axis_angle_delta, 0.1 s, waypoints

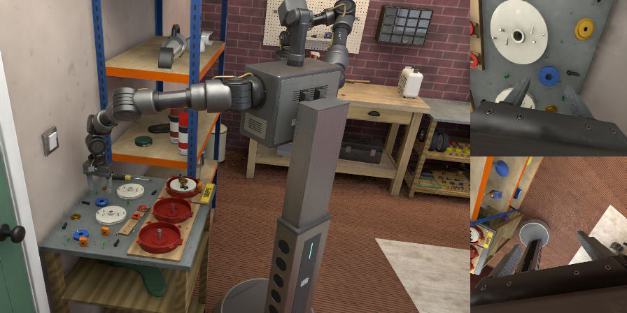R 411 -343 452, 0 0 -100, 0 -100 0, 110. L 490 609 77, -1 0 -100, 77 64 -1, 70. Base. Camera -910 1109 949, 67 -60 -44, -63 -77 7

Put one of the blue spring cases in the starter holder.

right position: 0.0 0.0 0.0
left position: 0.0 0.1 -0.8; rotation: 0.43 -0.90 0.12 0.2
base: 0.0 0.0 0.0
